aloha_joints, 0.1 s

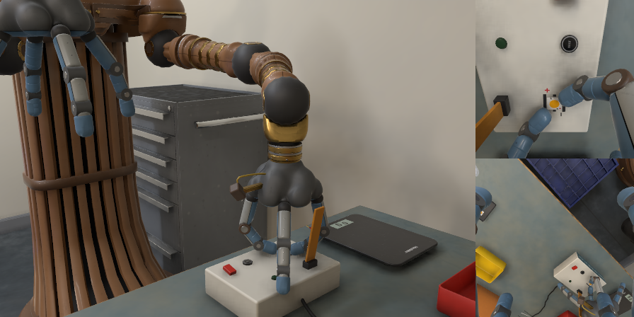R joints 48 107 -84 81 105 -98 -55, 762 -329 335, 0 0 -100, 0 100 0, 195, tips 0 -110 179, 109 0 179, 0 109 179, -109 0 179. L joints 5 86 -95 44 90 -84 84, 880 15 52, 0 0 -100, -70 -71 0, 20, tips 0 20 163, 137 0 165, 0 -20 163, -138 0 165. Torso joints 192. Camera 1418 -524 428, -76 61 -25, 63 78 -1
[0.093, 1.498, -1.651, 0.768, 1.576, -1.458, 1.466, 0.10, 0.000, 0.020, 0.163, 0.137, 0.000, 0.165, 0.000, -0.020, 0.163, -0.138, 0.000, 0.165, 0.829, 1.860, -1.465, 1.406, 1.838, -1.716, -0.959, 1.00, 0.000, -0.110, 0.179, 0.109, 0.000, 0.179, 0.000, 0.109, 0.179, -0.109, 0.000, 0.179, 0.192]

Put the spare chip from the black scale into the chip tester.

[0.093, 1.498, -1.651, 0.768, 1.576, -1.458, 1.466, 0.13, 0.000, 0.023, 0.163, 0.137, 0.000, 0.165, 0.000, -0.022, 0.163, -0.137, 0.000, 0.165, 0.830, 1.860, -1.465, 1.406, 1.838, -1.716, -0.959, 1.00, 0.000, -0.110, 0.179, 0.109, 0.000, 0.179, 0.000, 0.109, 0.179, -0.109, 0.000, 0.179, 0.192]
